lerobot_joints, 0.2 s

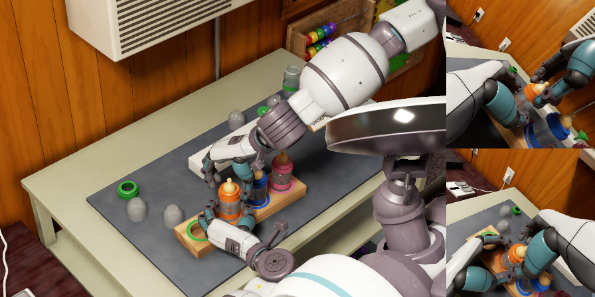R joints 147 45 -131 130 48 -52 86, 637 -111 136, 0 -1 -100, 96 27 0, 63, tips 21 17 153, 30 99 155, 6 100 155. L joints 57 26 -71 121 -42 -75 156, 632 -108 74, 70 -68 -23, -70 -72 0, 45, tips 22 -24 153, 30 -89 155, 6 -89 154. Torso joints 388. Base. Camera -217 691 1269, 56 -51 -66, -67 -74 1
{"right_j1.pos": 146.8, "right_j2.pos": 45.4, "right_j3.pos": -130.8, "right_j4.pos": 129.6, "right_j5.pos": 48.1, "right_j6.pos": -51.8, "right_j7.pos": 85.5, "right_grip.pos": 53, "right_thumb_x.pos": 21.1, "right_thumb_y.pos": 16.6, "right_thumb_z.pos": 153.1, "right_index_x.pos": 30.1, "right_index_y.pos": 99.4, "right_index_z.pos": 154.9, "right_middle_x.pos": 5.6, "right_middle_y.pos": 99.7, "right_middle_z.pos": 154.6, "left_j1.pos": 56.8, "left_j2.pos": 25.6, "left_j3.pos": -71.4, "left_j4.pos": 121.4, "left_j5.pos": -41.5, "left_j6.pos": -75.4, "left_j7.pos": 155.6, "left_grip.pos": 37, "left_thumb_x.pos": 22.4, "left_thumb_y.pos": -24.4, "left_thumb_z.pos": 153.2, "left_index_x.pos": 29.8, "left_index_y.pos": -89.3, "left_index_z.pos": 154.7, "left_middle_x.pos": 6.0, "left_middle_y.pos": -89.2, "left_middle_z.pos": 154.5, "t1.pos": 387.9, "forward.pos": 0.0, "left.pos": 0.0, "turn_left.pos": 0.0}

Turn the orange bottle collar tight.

{"right_j1.pos": 151.0, "right_j2.pos": 46.8, "right_j3.pos": -136.9, "right_j4.pos": 126.4, "right_j5.pos": 55.7, "right_j6.pos": -32.7, "right_j7.pos": 61.4, "right_grip.pos": 53, "right_thumb_x.pos": 21.7, "right_thumb_y.pos": 15.9, "right_thumb_z.pos": 153.8, "right_index_x.pos": 30.1, "right_index_y.pos": 99.2, "right_index_z.pos": 154.9, "right_middle_x.pos": 5.8, "right_middle_y.pos": 100.1, "right_middle_z.pos": 154.6, "left_j1.pos": 56.7, "left_j2.pos": 25.6, "left_j3.pos": -71.4, "left_j4.pos": 121.4, "left_j5.pos": -41.6, "left_j6.pos": -75.4, "left_j7.pos": 155.8, "left_grip.pos": 25, "left_thumb_x.pos": 26.3, "left_thumb_y.pos": -57.2, "left_thumb_z.pos": 145.1, "left_index_x.pos": 29.3, "left_index_y.pos": -66.6, "left_index_z.pos": 148.7, "left_middle_x.pos": 6.4, "left_middle_y.pos": -76.7, "left_middle_z.pos": 150.9, "t1.pos": 388.2, "forward.pos": 0.0, "left.pos": 0.1, "turn_left.pos": 0.0}
